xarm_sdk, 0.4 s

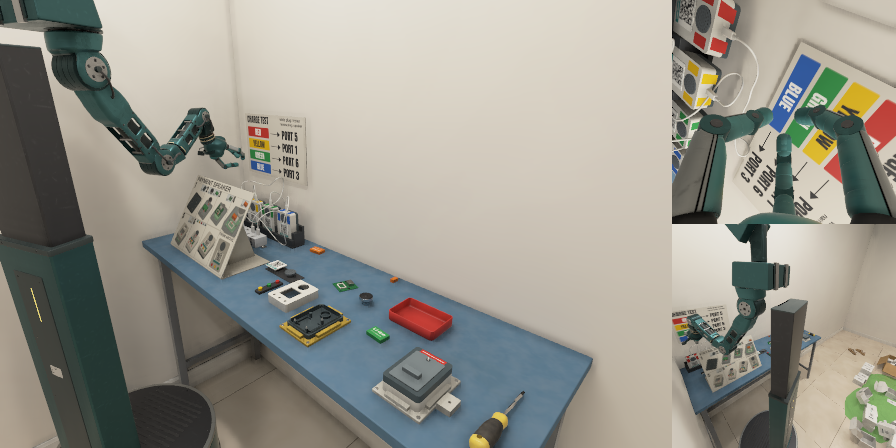R 661 -30 1131, 81 -27 -52, 47 -25 85, 28, tips 0 -23 152, 19 11 152, -19 11 152. Base. Camera -652 -1055 1404, 86 38 -33, 40 -92 0
arm.set_servo_cartesian([661.2, -30.4, 1131.5, 121.7, -4.2, 68.8])
arm.set_gripper_position(162)
arm.move_thumb(0.0, -22.9, 152.0)
arm.move_index(19.3, 11.2, 152.2)
arm.move_middle(-19.0, 11.0, 152.0)
base.move(0.0, 0.0, 0.0)

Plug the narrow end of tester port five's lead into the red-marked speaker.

arm.set_servo_cartesian([637.3, -69.0, 1220.4, 107.7, -7.6, 70.3])
arm.set_gripper_position(346)
arm.move_thumb(0.0, -38.9, 152.0)
arm.move_index(33.3, 19.2, 152.2)
arm.move_middle(-33.0, 19.0, 152.0)
